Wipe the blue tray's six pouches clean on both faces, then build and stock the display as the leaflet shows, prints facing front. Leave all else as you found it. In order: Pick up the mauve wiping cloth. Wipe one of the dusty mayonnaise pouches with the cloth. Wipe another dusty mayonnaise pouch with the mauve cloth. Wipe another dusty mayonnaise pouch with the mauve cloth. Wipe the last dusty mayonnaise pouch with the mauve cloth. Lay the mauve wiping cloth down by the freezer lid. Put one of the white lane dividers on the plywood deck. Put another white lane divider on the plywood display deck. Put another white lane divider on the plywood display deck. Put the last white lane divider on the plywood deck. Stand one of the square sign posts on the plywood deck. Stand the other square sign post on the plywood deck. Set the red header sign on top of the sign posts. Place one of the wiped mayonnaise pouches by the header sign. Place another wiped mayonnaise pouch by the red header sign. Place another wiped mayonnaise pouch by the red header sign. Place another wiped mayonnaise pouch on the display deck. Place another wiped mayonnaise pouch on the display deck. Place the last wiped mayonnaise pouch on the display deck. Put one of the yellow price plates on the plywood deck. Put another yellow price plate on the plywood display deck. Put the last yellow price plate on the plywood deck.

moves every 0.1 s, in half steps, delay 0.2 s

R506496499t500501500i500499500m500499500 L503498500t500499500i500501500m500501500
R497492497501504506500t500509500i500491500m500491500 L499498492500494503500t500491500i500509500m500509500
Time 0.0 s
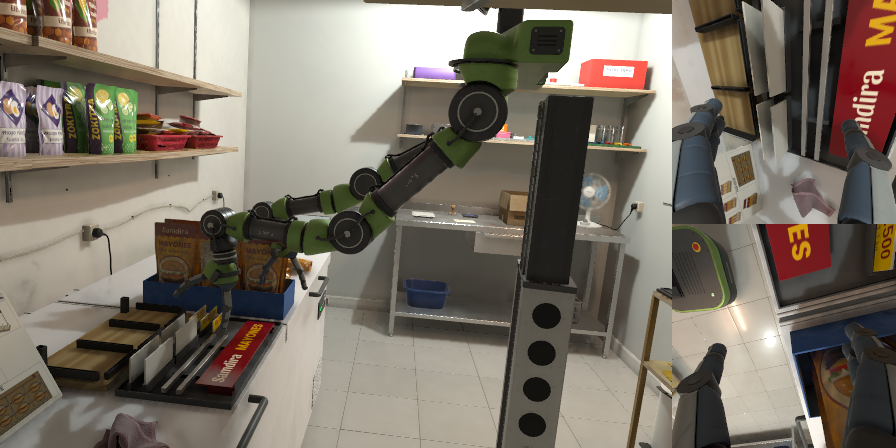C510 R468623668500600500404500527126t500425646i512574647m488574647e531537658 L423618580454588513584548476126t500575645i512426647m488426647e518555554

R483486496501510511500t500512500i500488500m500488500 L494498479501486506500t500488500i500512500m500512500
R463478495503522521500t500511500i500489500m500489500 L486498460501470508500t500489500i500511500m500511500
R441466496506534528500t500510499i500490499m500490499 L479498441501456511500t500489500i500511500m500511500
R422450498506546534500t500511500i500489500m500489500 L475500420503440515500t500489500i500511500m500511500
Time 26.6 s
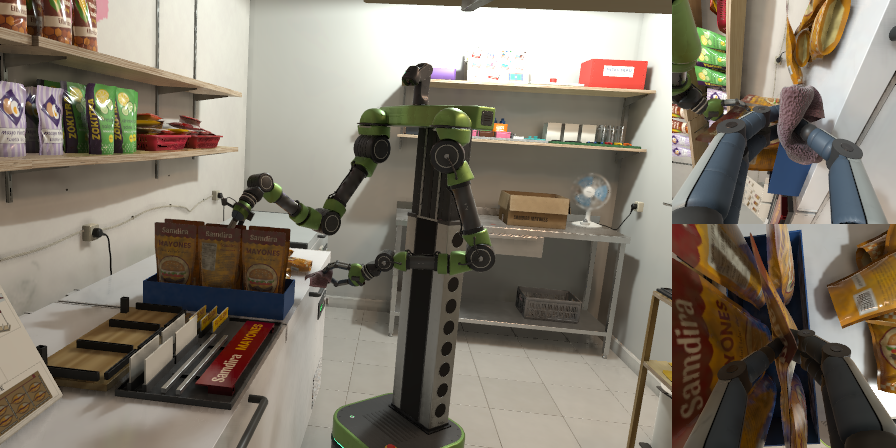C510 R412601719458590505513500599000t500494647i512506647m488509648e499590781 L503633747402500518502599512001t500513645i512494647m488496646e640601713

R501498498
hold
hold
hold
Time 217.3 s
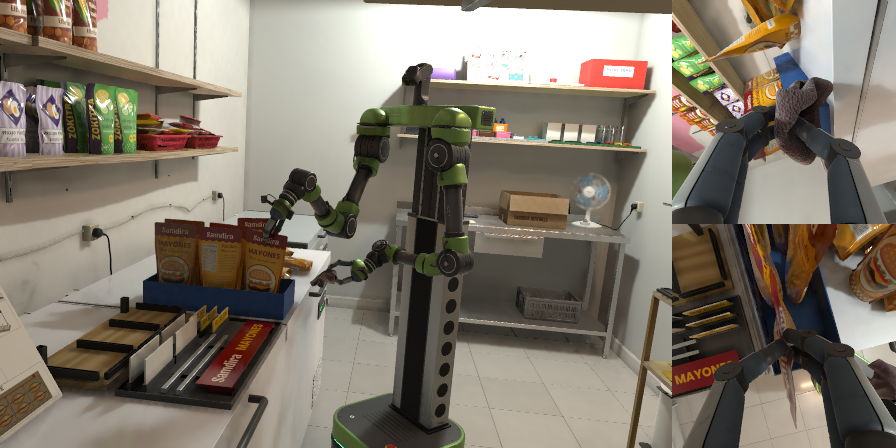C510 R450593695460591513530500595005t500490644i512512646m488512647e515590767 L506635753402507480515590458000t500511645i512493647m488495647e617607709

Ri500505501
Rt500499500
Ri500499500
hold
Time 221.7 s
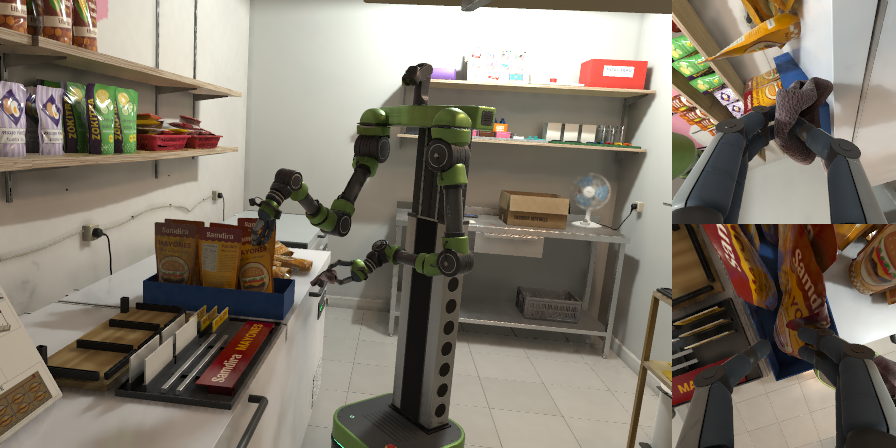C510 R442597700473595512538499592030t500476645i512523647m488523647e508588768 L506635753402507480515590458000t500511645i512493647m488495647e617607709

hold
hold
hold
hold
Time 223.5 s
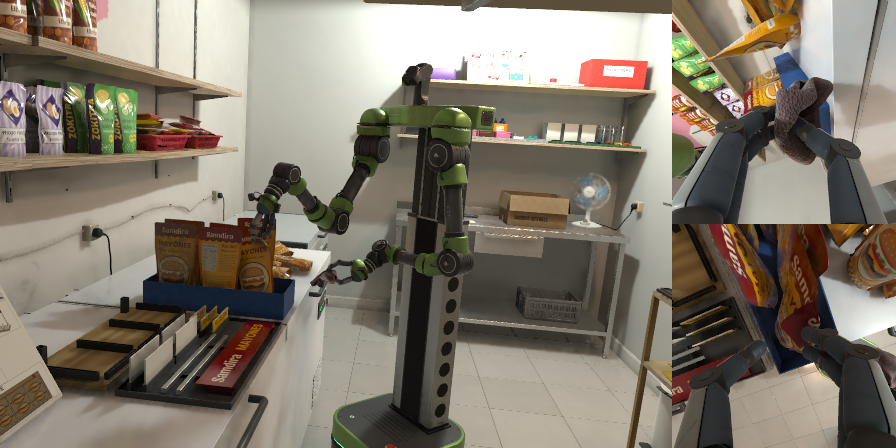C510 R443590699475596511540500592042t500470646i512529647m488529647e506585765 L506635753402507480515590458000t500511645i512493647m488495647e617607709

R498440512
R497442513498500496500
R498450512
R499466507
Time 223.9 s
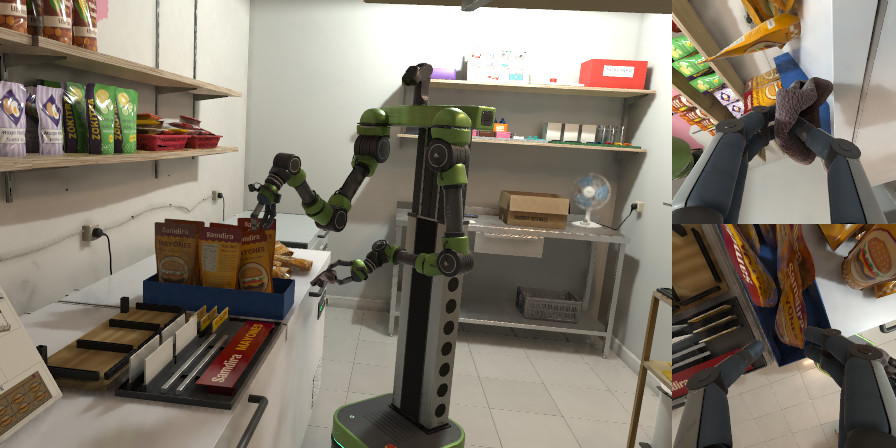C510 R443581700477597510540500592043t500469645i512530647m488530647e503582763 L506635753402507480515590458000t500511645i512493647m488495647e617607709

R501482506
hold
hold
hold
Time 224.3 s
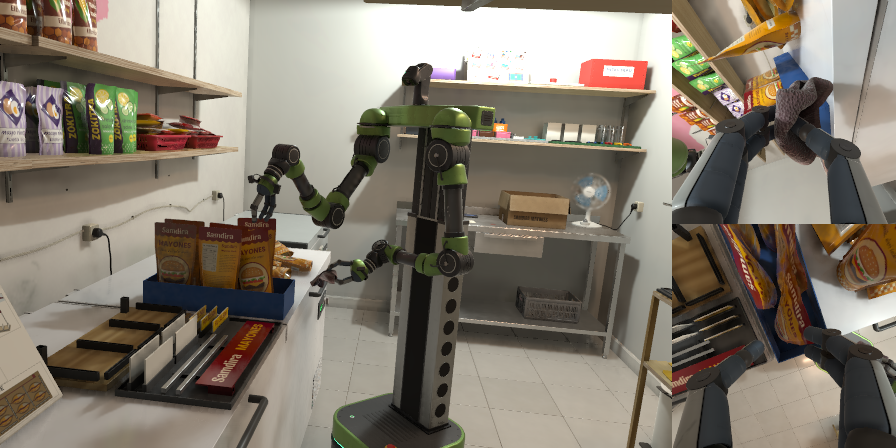C510 R443576701478597510540500592043t500469645i512530647m488530647e501580762 L506635753402507480515590458000t500511645i512493647m488495647e617607709

R502498501
hold
hold
hold
R497506513494496501500t500503500i500497500m500497500
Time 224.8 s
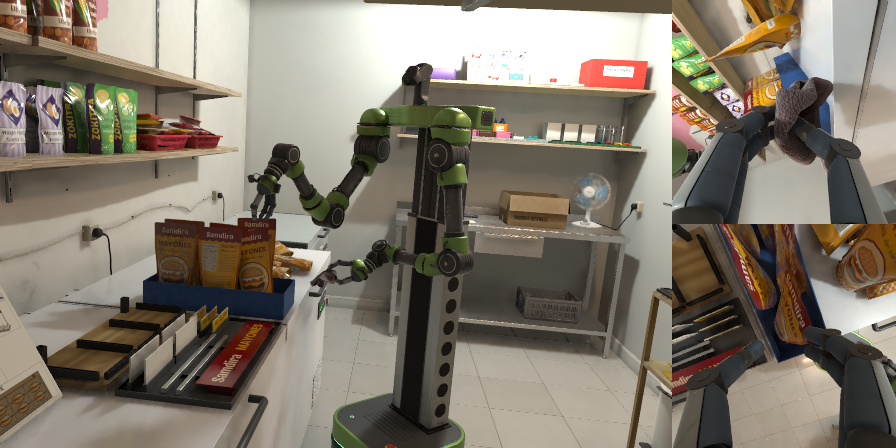C510 R443576701478597510540500592043t500469645i512530647m488530647e501580762 L506635753402507480515590458000t500511645i512493647m488495647e617607709

R495512525492490501500t500504499i500497499m500497499
R492520535486486501500t500502500i500497500m500497500
R491522539486484501500t500504499i500496499m500496499
R490522541483482502500t500499500i500501500m500501500
R490524541484482500500t500499500i500501500m500500501
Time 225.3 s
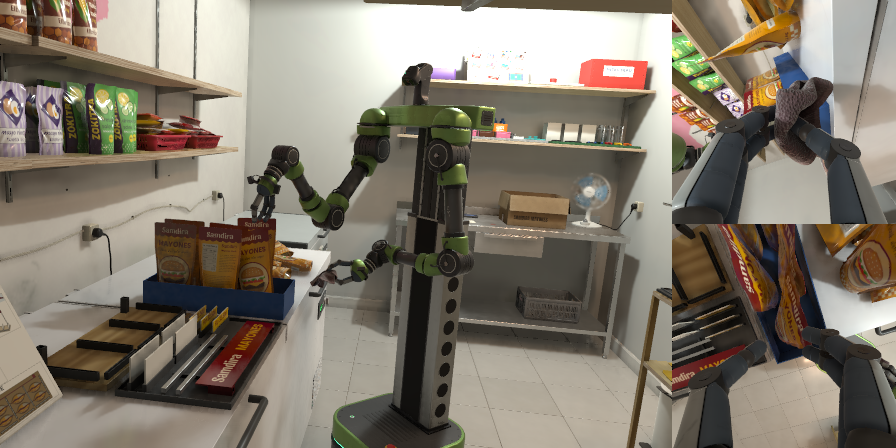C510 R441578704477597504535505594038t500472645i512527646m488527646e502584768 L506635753402507480515590458000t500511645i512493647m488495647e617607709

R490530534486484501500m500501501
R491534529489488501500
R494540516
R496542507
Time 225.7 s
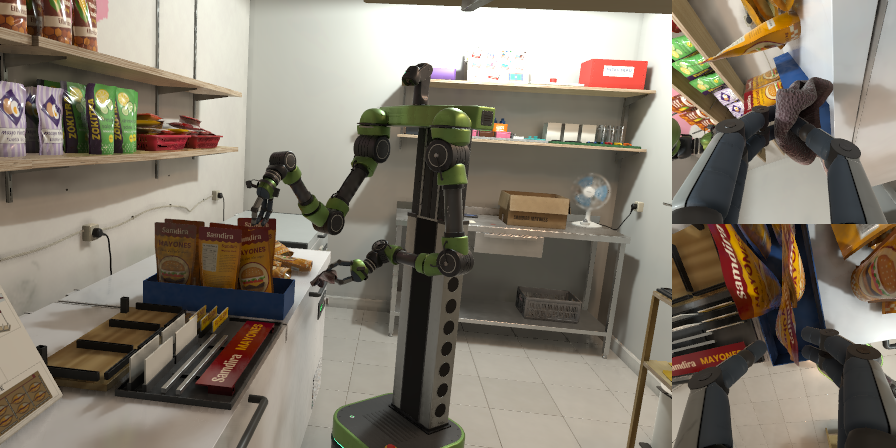C510 R439583710477597493526513596038t500472645i512527646m488527647e503590776 L506635753402507480515590458000t500511645i512493647m488495647e617607709

R497542500
R498540499
R500528500
hold
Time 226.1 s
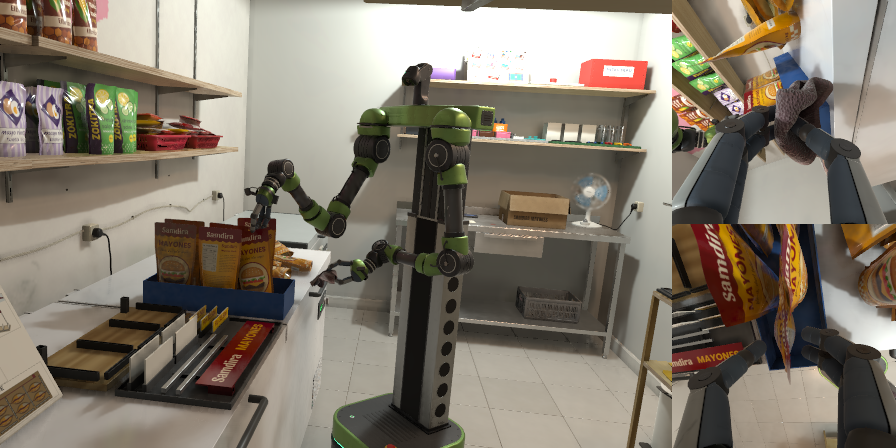C510 R438590711477597490524515596038t500472645i512527646m488527647e505593779 L506635753402507480515590458000t500511645i512493647m488495647e617607709

hold
R502500501
hold
hold
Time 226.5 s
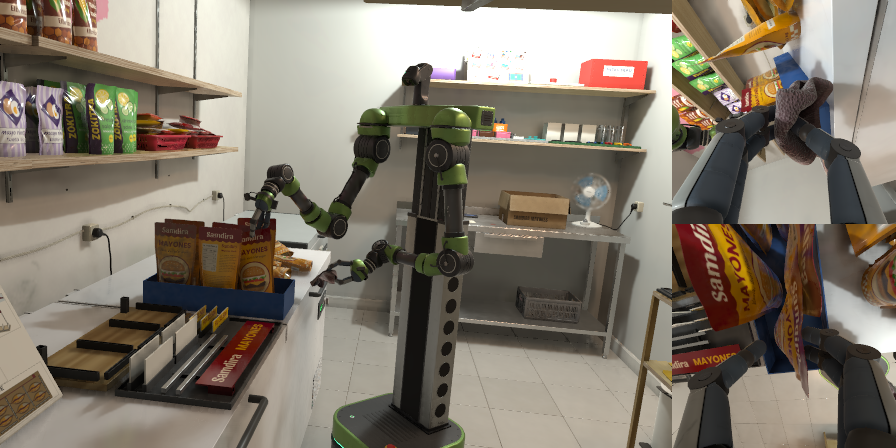C510 R438592711477597490524515596038t500472645i512527646m488527647e506593780 L506635753402507480515590458000t500511645i512493647m488495647e617607709

hold
hold
hold
hold
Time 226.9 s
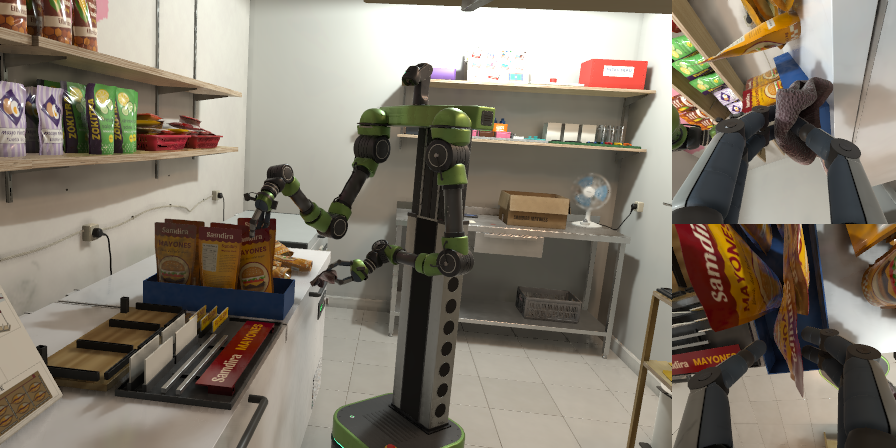C510 R438593711477597490524515596038t500472645i512527646m488527647e506593780 L506635753402507480515590458000t500511645i512493647m488495647e617607709

hold
hold
hold
hold
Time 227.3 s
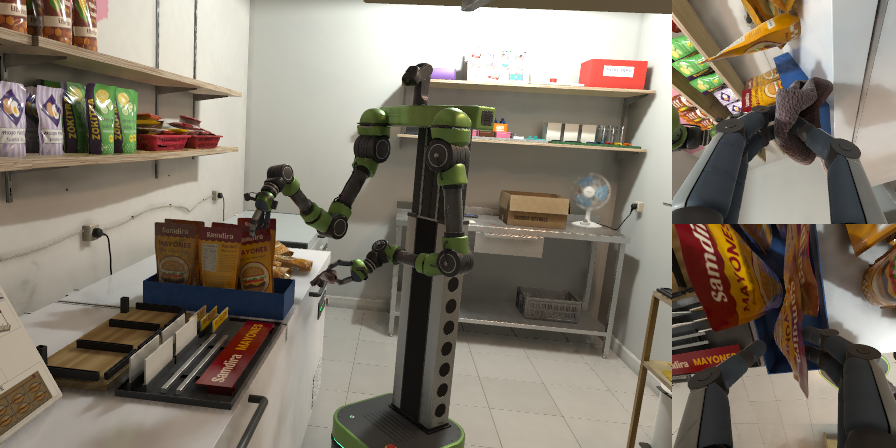C510 R438593711477597490524515596038t500472645i512527646m488527647e506593780 L506635753402507480515590458000t500511645i512493647m488495647e617607709

R500514500497498500500t500502500i500497500m500497499
R500530500i500498500
R499544502496496502500t500508498i500494499m500493498
R499546502496496502500t500501500i500499500m500499500
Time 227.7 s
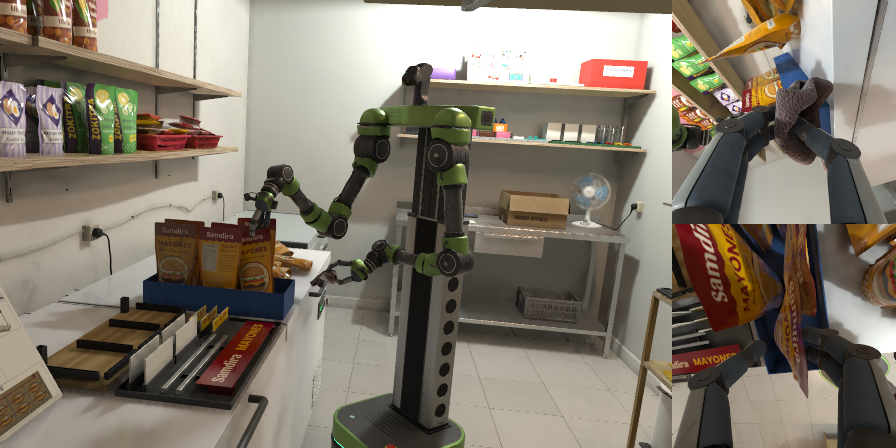C510 R438594711477597490523516596037t500472645i512526646m488526647e506594781 L506635753402507480515590458000t500511645i512493647m488495647e617607709

R499546502496496502500t500506499i500495499m500495499
R500542500497496500500t500497501i500501501m500502501
R500528500t500503500i500498500m500498500
Rt500498501i500502501m500502501
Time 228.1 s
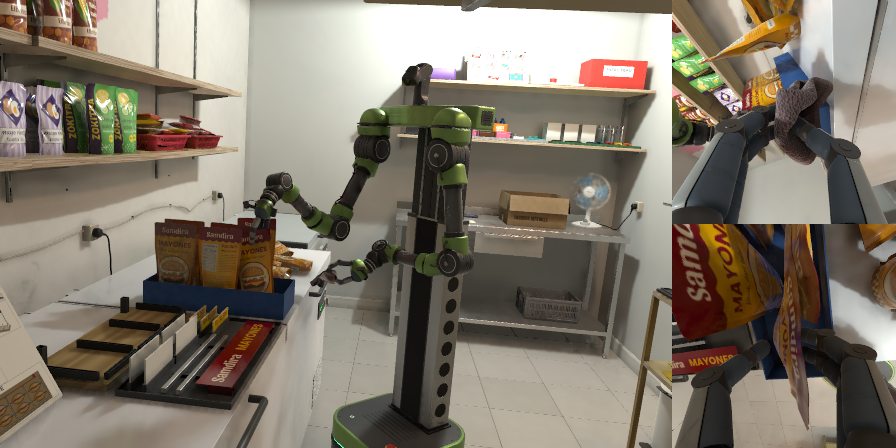C510 R438602711476596487521518596028t500477644i512523646m488522646e509597784 L506635753402507480515590458000t500511645i512493647m488495647e617607709

hold
Rt500502501i500497501m500497501
Rt500504500i500495500m500495500
hold
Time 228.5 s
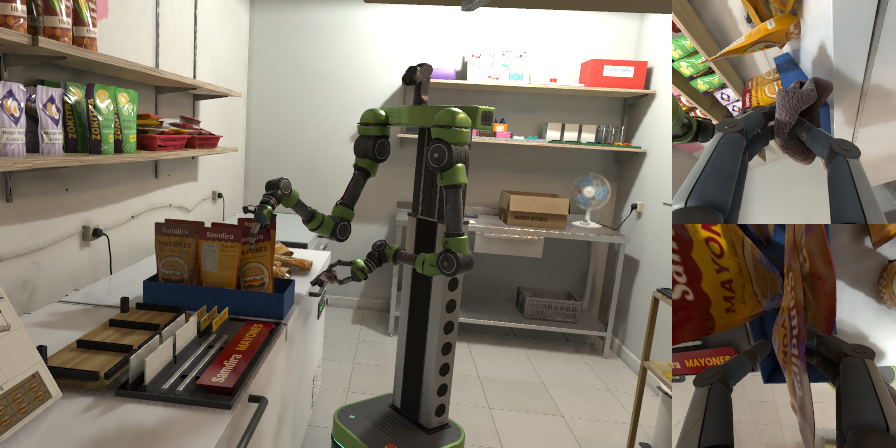C510 R437604711476596487520518596030t500476645i512524647m488523647e510597785 L506635753402507480515590458000t500511645i512493647m488495647e617607709

Rt500505500i500494500m500494500
Rt500504500i500494500m500495500
Rt500504500i500494500m500495500
Rt500505500i500494500m500494500
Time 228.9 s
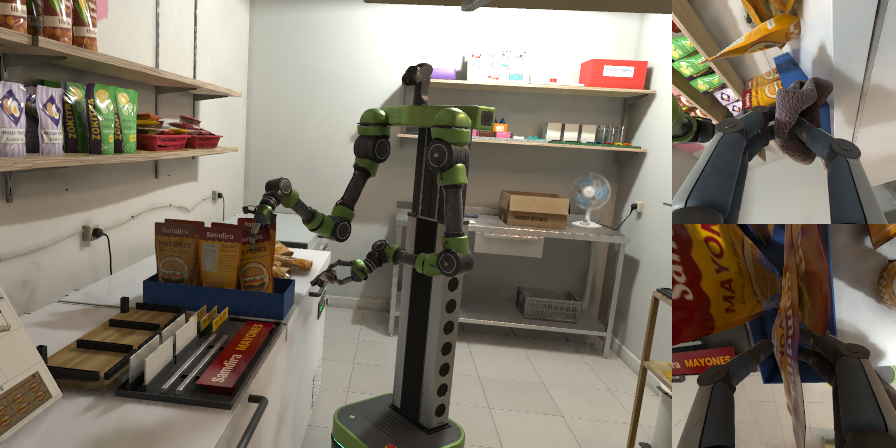C510 R437604711476596487520518596019t500481645i512518647m488517647e510597785 L506635753402507480515590458000t500511645i512493647m488495647e617607709

Ri500494500m500495500
Rt500504500i500494499m500495500
Rt500505500i500493499m500494500
Ri500493499m500494500
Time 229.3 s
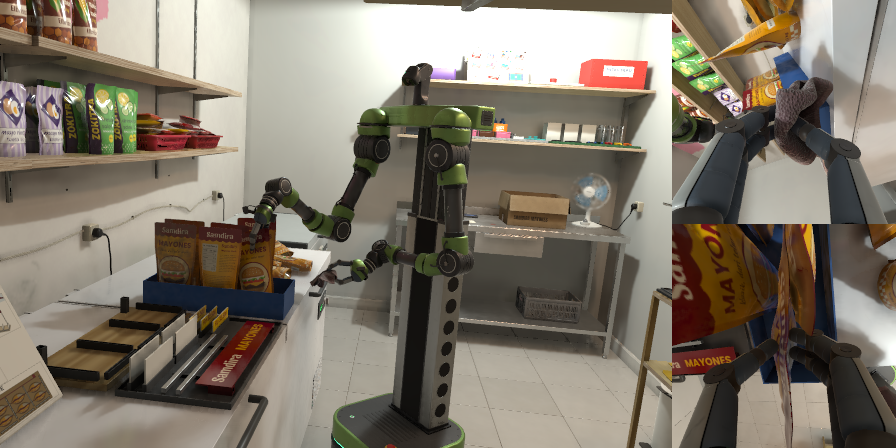C510 R437604711476596487520518596008t500486645i512512647m488511647e510597785 L506635753402507480515590458000t500511645i512493647m488495647e617607709

Rt500505500m500494500
Rt500506499i500494499m500493499
Rt500506499i500493499m500493499
Rt500502499
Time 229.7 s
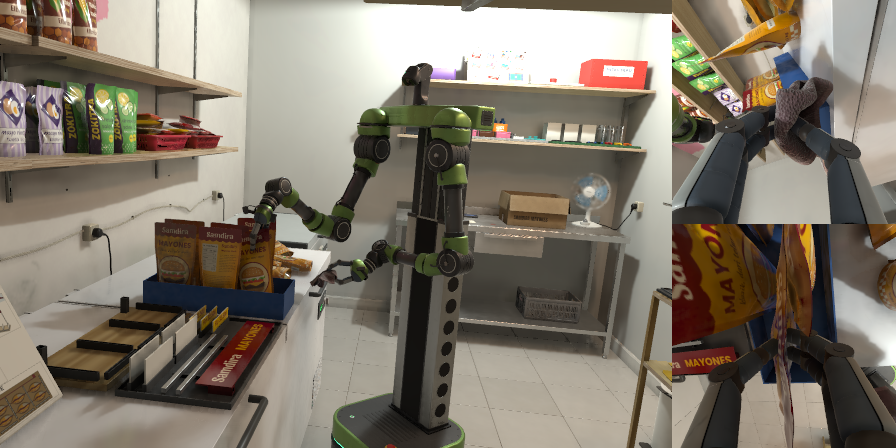C510 R437604711476596487520518596001t500489646i512507647m488507648e510597785 L506635753402507480515590458000t500511645i512493647m488495647e617607709

Rt500507497i500495497m500494497
Rt500515493i500489494m500488494
Rt500522489i500484491m500483491
R503498500t500522489i500483492m500482491
R509496492502502504500i500484492
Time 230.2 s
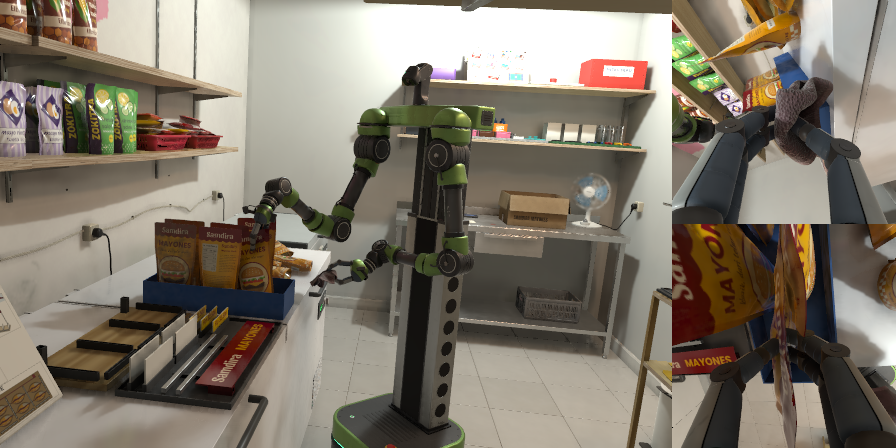C510 R437604711476596487520518596000t500490646i512505647m488505647e510597785 L506635753402507480515590458000t500511645i512493647m488495647e617607709

R518494484506504508500
R526492478511506509500
R528490476512506510500
R528488476514506511500
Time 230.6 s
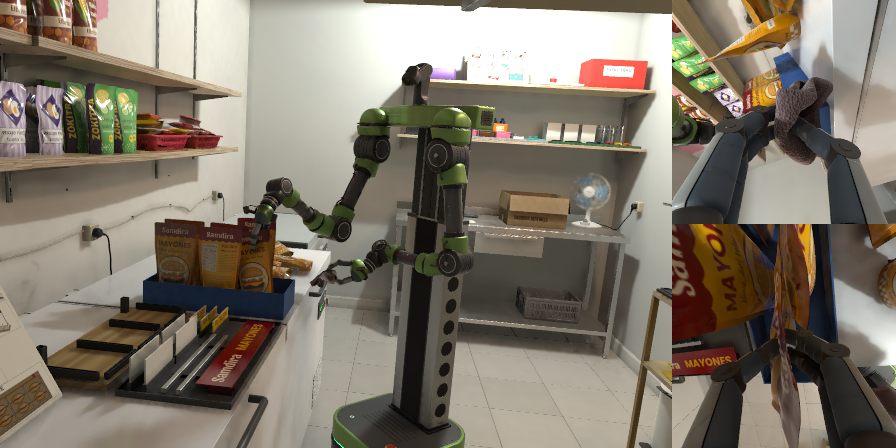C510 R439604709474596489521517596000t500490646i512504647m488504647e511597783 L506635753402507480515590458000t500511645i512493647m488495647e617607709

R528490476514508511500
R528490476513508513500
R528492476513506513500
R526492478513506513500
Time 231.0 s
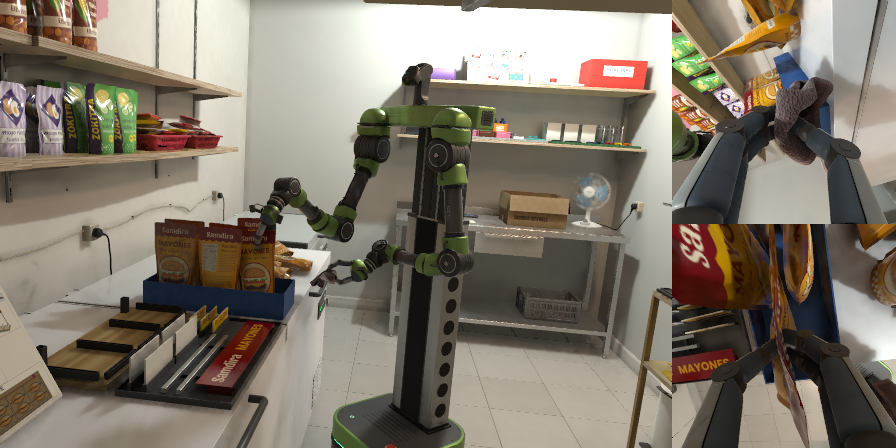C510 R443602705468595498524510597000t500490646i512504647m488503646e513596779 L506635753402507480515590458000t500511645i512493647m488495647e617607709

R528492479514504511500
R528492479514504511500m500486494
R528490479512504510500t500523488
R525482482511504509500
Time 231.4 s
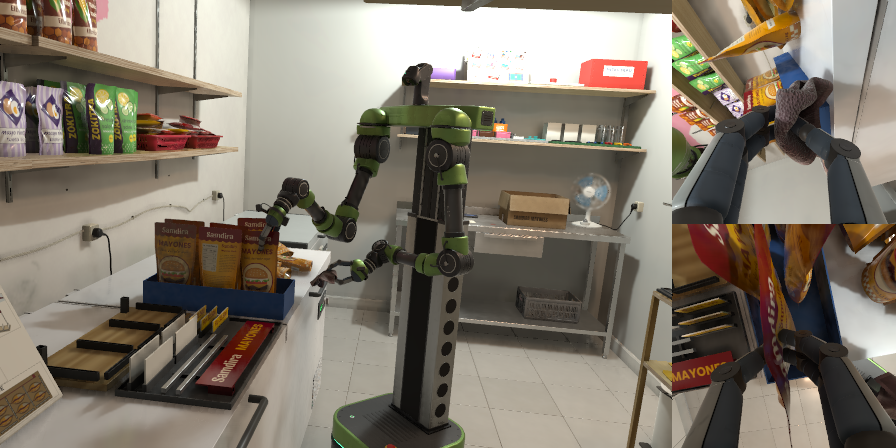C510 R447602701462592506526505596000t500488647i512502646m488501644e516595775 L506635753402507480515590458000t500511645i512493647m488495647e617607709

R521472487509504508500
R515462491
R508458496
R504464501
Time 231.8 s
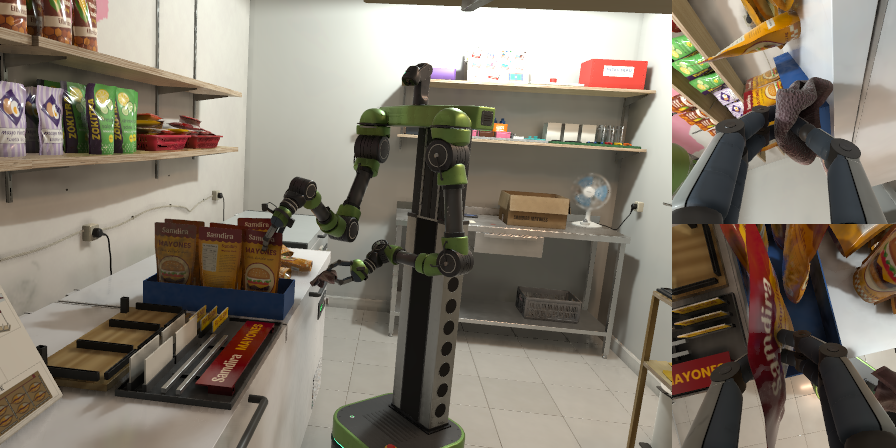C510 R451600698458590513528500596000t500488648i512501646m488500643e517594771 L506635753402507480515590458000t500511645i512493647m488495647e617607709

hold
R503484503
Rt500526486
Ri500489494
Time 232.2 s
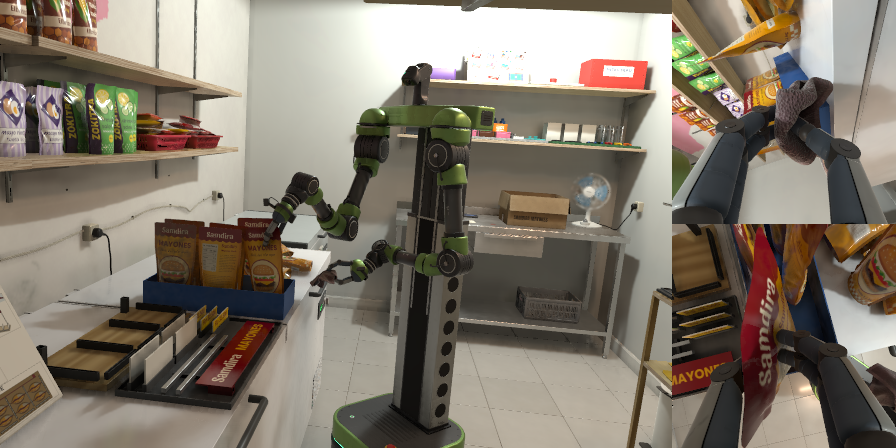C510 R451596698457589513529499596000t500486648i512501645m488498643e517593770 L506635753402507480515590458000t500511645i512493647m488495647e617607709

R504492501
hold
hold
hold
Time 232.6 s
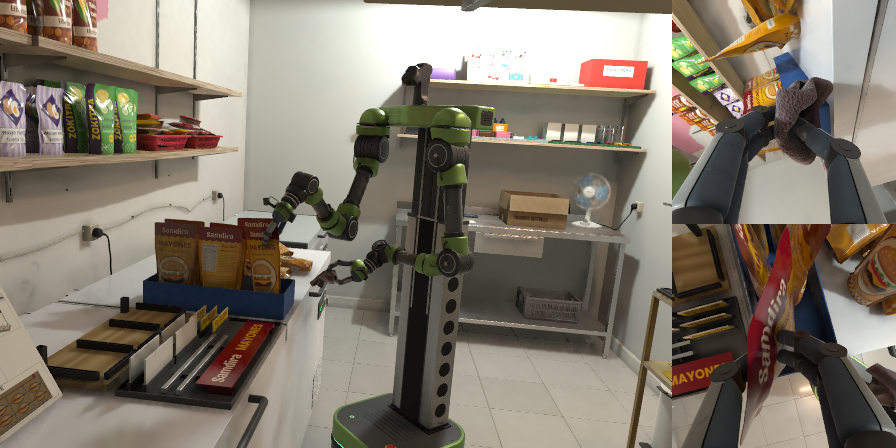C510 R451595698457589514529499596000t500486648i512500645m488498643e517593770 L506635753402507480515590458000t500511645i512493647m488495647e617607709

hold
hold
hold
hold
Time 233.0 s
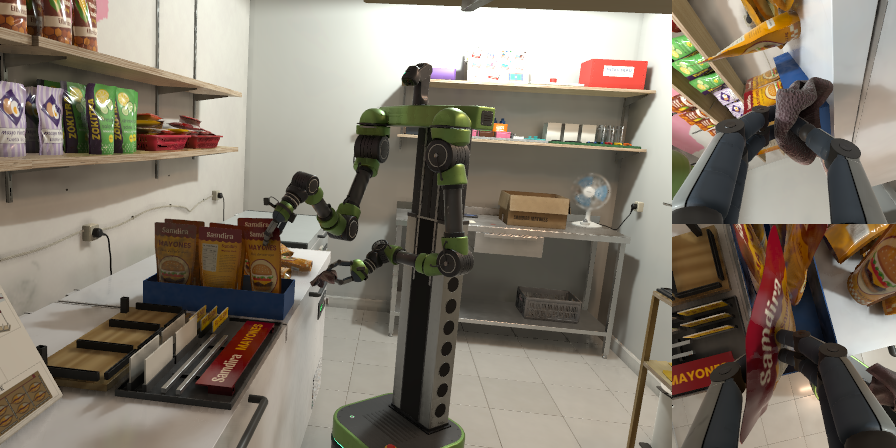C510 R451595698457589513529499596000t500486648i512500645m488500644e517593770 L506635753402507480515590458000t500511645i512493647m488495647e617607709

hold
hold
Rt500525487
hold
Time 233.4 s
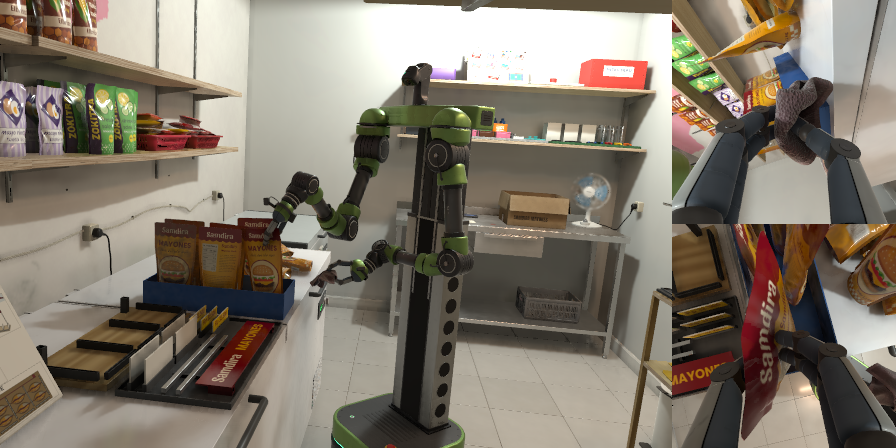C510 R451595698457589513529499596000t500487648i512500643m488500646e517593770 L506635753402507480515590458000t500511645i512493647m488495647e617607709

hold
hold
hold
hold
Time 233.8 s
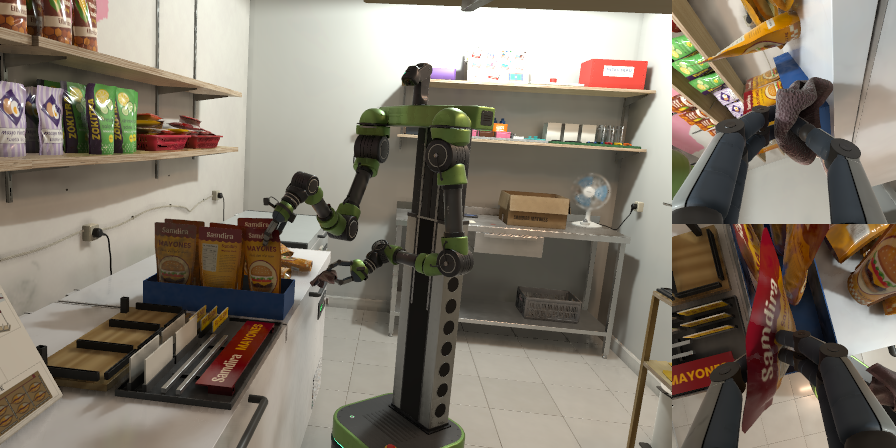C510 R451595698457589513529499596000t500487648i512500644m488499644e517593770 L506635753402507480515590458000t500511645i512493647m488495647e617607709

hold
hold
hold
hold
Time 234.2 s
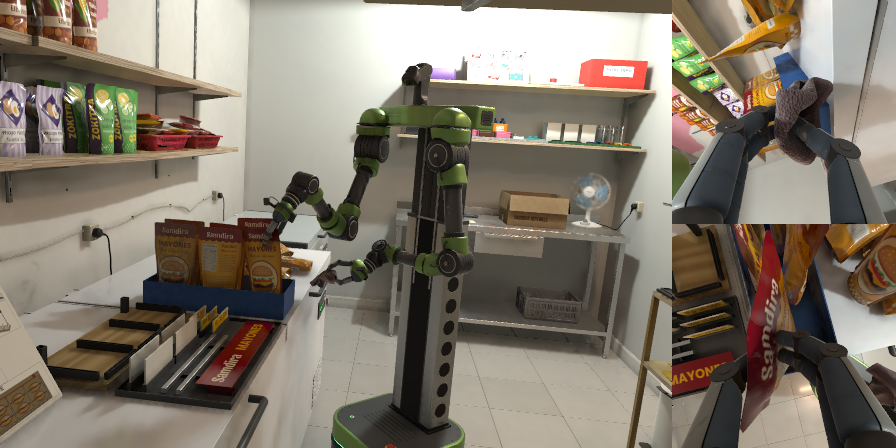C510 R451595698457589513529499596000t500486648i512499643m488498644e517593770 L506635753402507480515590458000t500511645i512493647m488495647e617607709

hold
hold
hold
hold
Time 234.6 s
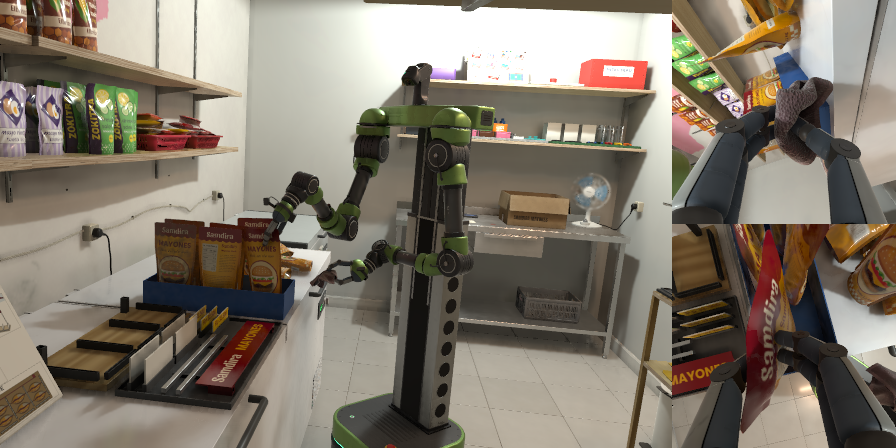C510 R451595698457589513529499596000t500486648i512499643m488498643e517593770 L506635753402507480515590458000t500511645i512493647m488495647e617607709

hold
hold
hold
Rm500491497
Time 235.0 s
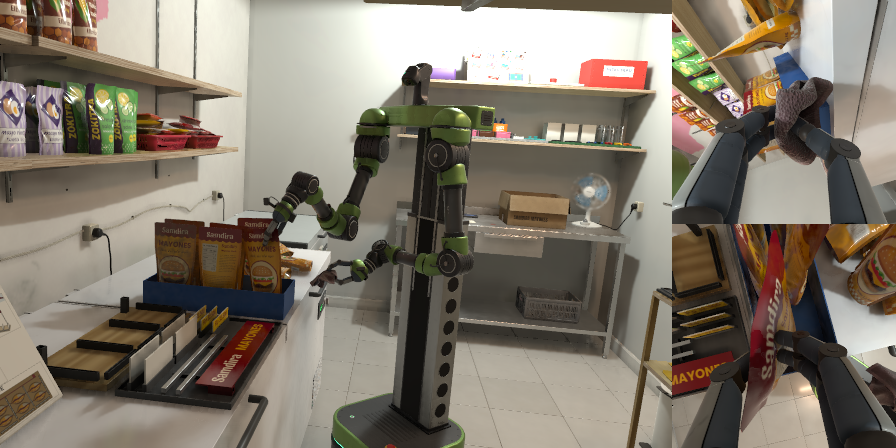C510 R451595698457589513529499596000t500486648i512499644m488497643e517593770 L506635753402507480515590458000t500511645i512493647m488495647e617607709

hold
hold
hold
hold
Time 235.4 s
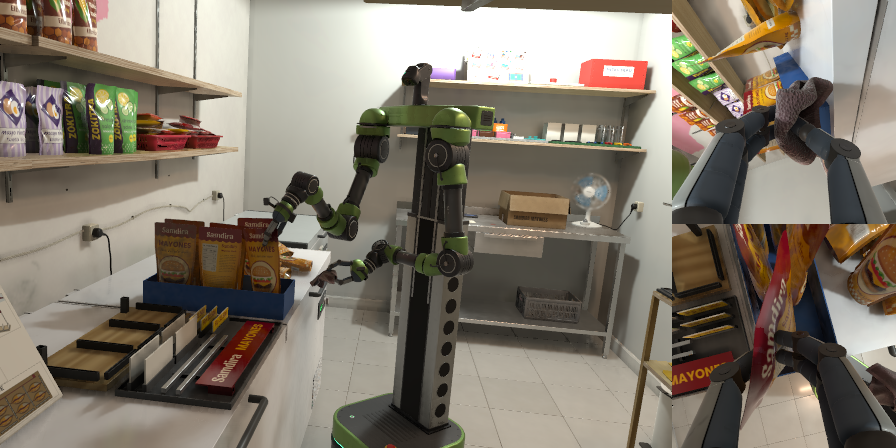C510 R451595698457589513529499596000t500485649i512498644m488497643e517593770 L506635753402507480515590458000t500511645i512493647m488495647e617607709

hold
hold
hold
hold
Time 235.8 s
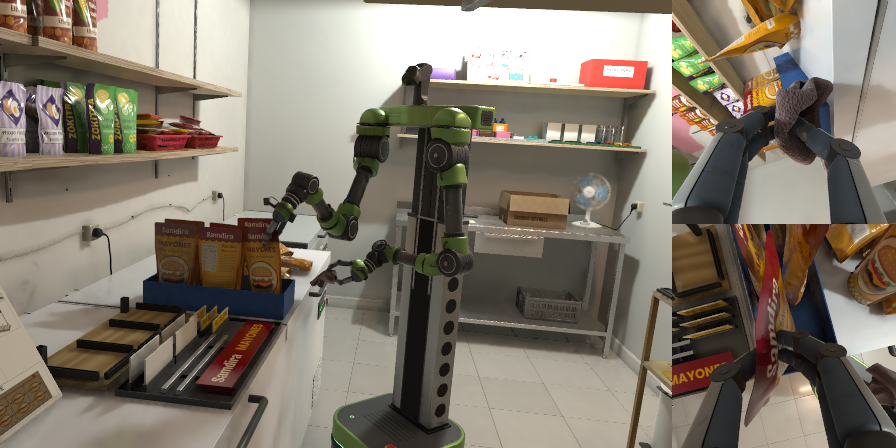C510 R451595698457589513529499596000t500486648i512499644m488499645e517593770 L506635753402507480515590458000t500511645i512493647m488495647e617607709

Rm500488494
hold
hold
hold
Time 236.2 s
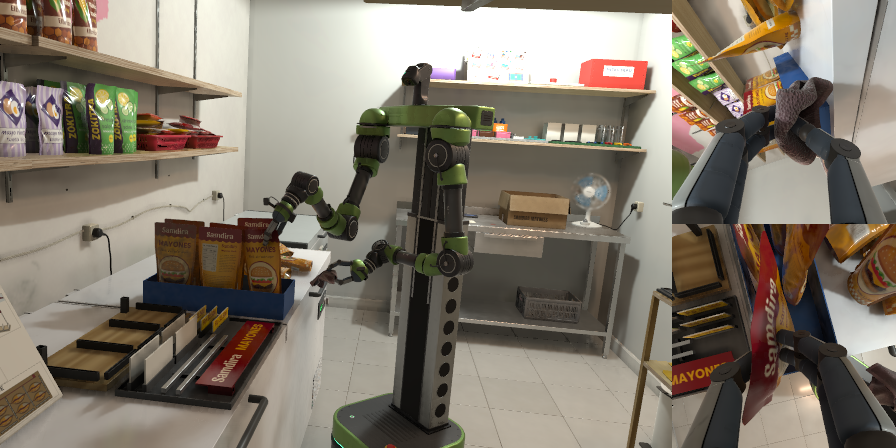C510 R451595698457589513529499596000t500487648i512500645m488500645e517593770 L506635753402507480515590458000t500511645i512493647m488495647e617607709

hold
hold
hold
hold
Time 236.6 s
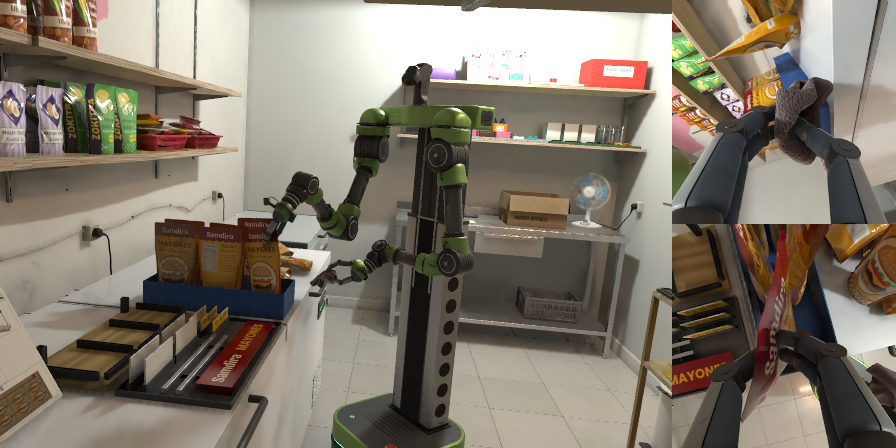C510 R451595698457589513529499596000t500487648i512500645m488500645e517593770 L506635753402507480515590458000t500511645i512493647m488495647e617607709

hold
Rm500486493
hold
hold
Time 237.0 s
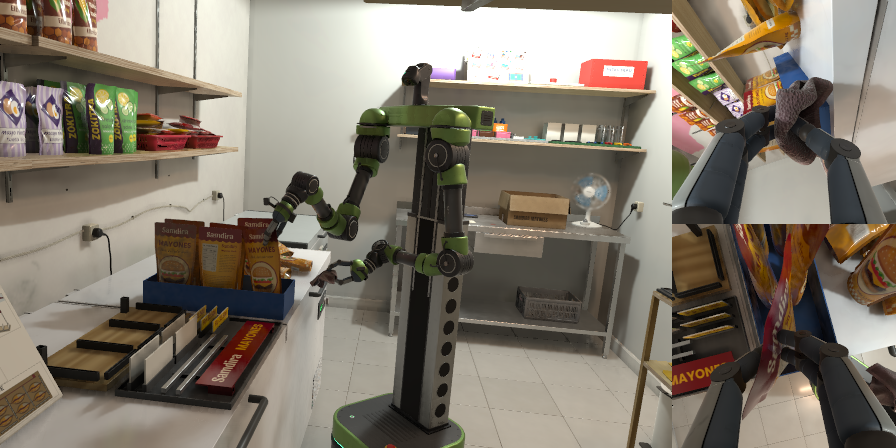C510 R451595698457589513529499596000t500488647i512501645m488502646e517593770 L506635753402507480515590458000t500511645i512493647m488495647e617607709

hold
hold
hold
hold
